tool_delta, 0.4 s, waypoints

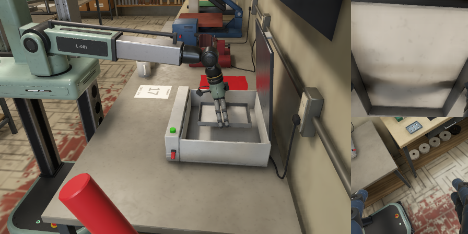R -760 278 583, 59 77 -24, -56 17 -81, 126, tips 0 -75 146, 12 74 147, -12 74 147. L 173 597 969, 25 97 -3, 13 0 99, 126, tips 0 87 138, 12 -88 137, -12 -87 138. Camera 692, -2 53 85, 100 3 0

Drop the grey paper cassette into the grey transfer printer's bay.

R500500500 L516500558500500500500t500475510i500522510m500522509
